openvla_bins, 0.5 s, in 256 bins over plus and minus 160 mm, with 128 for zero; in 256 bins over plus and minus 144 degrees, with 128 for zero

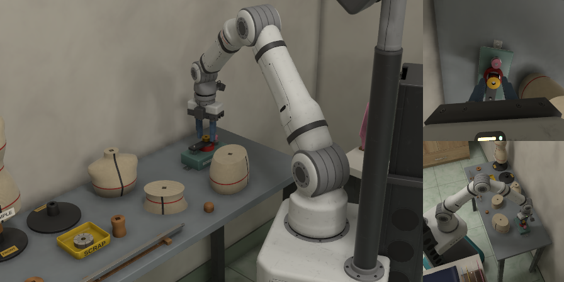R -17 -17 2023, 2 90 44, 86 21 -46, 37. Base. Camera 984, -2 -89 -45

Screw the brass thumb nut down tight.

128 128 128 128 128 128 0 128 128 128
